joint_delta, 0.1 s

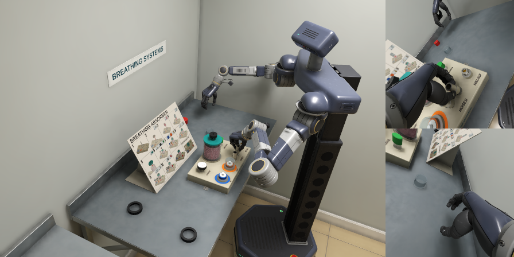R joints 86 72 -91 77 103 -62 -57, 459 -438 929, 0 0 -100, 77 64 0, 53, tips 15 13 124, 24 81 125, 6 81 125, -9 41 66, -22 40 59. L joints 38 60 -112 123 28 -58 43, 314 -23 914, 1 -5 -100, -57 82 -5, 13, tips 14 -32 124, 25 -59 125, 6 -61 125, -10 -43 56, -22 -42 51. Torso joints 627. Base. Camera 562 1318 1928, 0 -83 -56, -100 -2 3

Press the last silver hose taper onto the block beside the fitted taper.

R500500500500500500500501t500500500i500500500m500500500r500500500l500500500 L503497494496495505499487t504481494i497511496m500508497r500499500l501501501 B500500500
